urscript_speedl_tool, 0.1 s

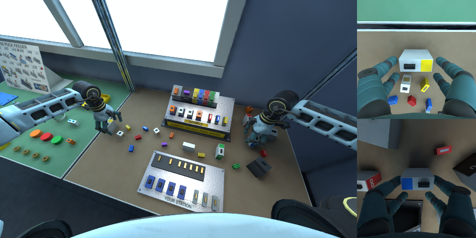R 345 496 287, 1 100 0, -22 0 -98, 51, tips 19 -32 131, 19 35 132, -19 26 132, -19 -26 132. L -345 508 360, 0 100 0, 27 0 96, 72, tips 19 44 131, 19 -44 131, -19 -44 131, -19 43 131. Base. Camera 552, 0 78 62, 100 0 0

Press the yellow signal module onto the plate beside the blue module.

speedl(in_tool([-0.170, 0.115, -0.182, 0.00, 0.00, 0.05]), a=5) # right
rq_move(180) # right
set_thumb([0.000, 0.094, -0.043]) # right
set_index([0.000, -0.135, -0.077]) # right
set_middle([0.000, -0.131, -0.072]) # right
set_ring([0.000, 0.131, -0.072]) # right
speedl(in_tool([0.000, 0.000, 0.000, 0.00, 0.00, 0.00]), a=5) # left
rq_move(90) # left
set_thumb([0.000, 0.000, 0.000]) # left
set_index([0.000, 0.000, 0.000]) # left
set_middle([0.000, 0.000, 0.000]) # left
set_ring([0.000, 0.000, 0.000]) # left
set_base([0.000, 0.000, 0.00])
